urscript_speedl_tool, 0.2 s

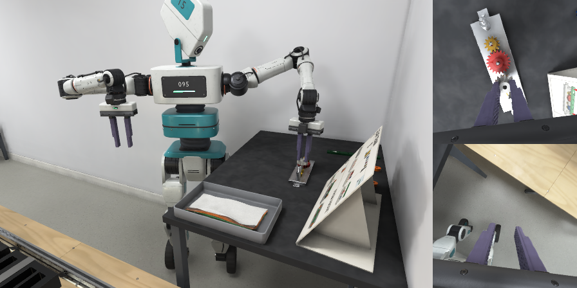R -381 356 983, -1 100 0, -100 -1 8, 40. L 356 456 1026, 0 100 0, 79 0 -61, 20. Base. Camera 538, -1 35 94, 100 3 0

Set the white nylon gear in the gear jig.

speedl(in_tool([0.000, 0.000, 0.000, 0.00, 0.00, 0.00]), a=5) # right
rq_move(176) # right
speedl(in_tool([0.001, 0.000, 0.046, 0.00, 0.00, 0.00]), a=5) # left
rq_move(255) # left
set_base([0.000, 0.000, 0.00])
